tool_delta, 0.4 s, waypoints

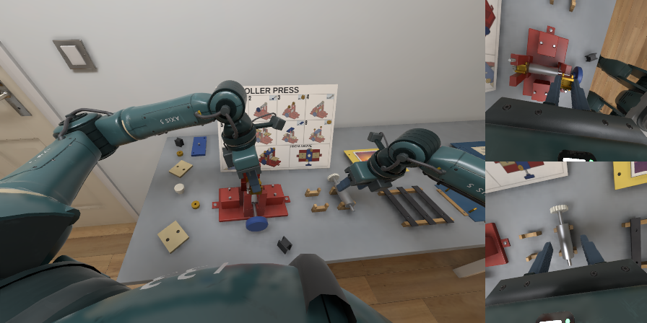R 323 420 328, -4 96 29, 99 1 12, 54. L 30 342 277, 26 96 -12, 8 -14 -99, 20. Base. Camera 497, 0 70 72, 100 0 0

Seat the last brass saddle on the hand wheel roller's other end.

R500499499 L503503500500500500480 B500500500
